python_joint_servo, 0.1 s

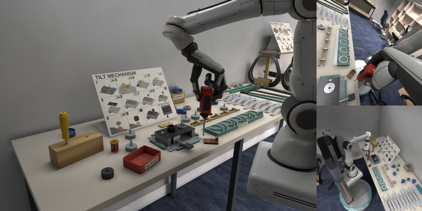R joints -14 2 105 -65 138 108, 401 13 228, 0 -1 -100, -84 -54 0, 36, tips 21 40 176, 33 96 178, 8 96 178, -14 61 80, -31 60 72. Torso joints 428. Base. Camera 134 880 476, 47 -83 -31, -87 -50 1
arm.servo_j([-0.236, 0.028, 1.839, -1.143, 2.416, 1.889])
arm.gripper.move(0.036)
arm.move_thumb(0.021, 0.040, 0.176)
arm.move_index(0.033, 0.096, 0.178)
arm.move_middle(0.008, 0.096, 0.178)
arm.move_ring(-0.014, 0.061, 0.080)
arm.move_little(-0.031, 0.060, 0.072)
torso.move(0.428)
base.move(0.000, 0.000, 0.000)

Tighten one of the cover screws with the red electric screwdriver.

arm.servo_j([-0.302, 0.120, 1.710, -1.211, 2.391, 1.751])
arm.gripper.move(0.021)
arm.move_thumb(0.024, 0.076, 0.163)
arm.move_index(0.032, 0.078, 0.172)
arm.move_middle(0.008, 0.077, 0.170)
arm.move_ring(-0.015, 0.061, 0.080)
arm.move_little(-0.030, 0.060, 0.072)
